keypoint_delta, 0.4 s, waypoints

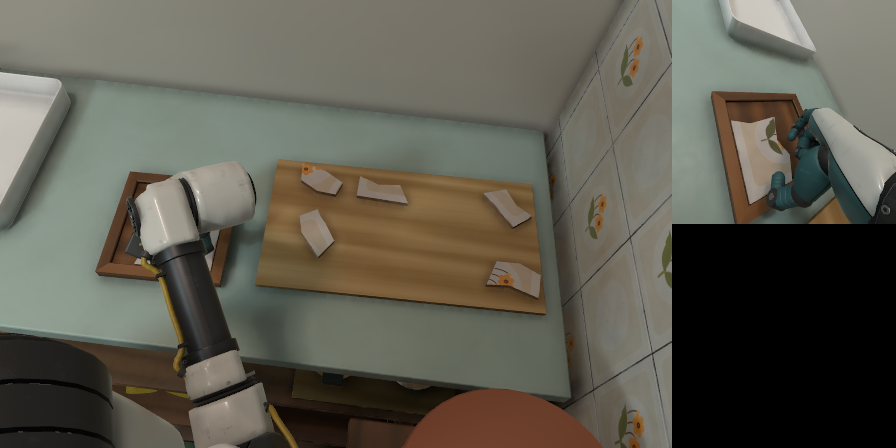R -191 729 429, -1 100 -1, -65 0 76, 30, tips 16 16 107, 16 78 108, 6 44 74, -10 41 66, -21 40 59. Base. Camera 779, 4 85 52, 100 -4 0

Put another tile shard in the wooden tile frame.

R554500504466500495533500510t500500500i500500500m500500499r500500499l500500500 B500500500
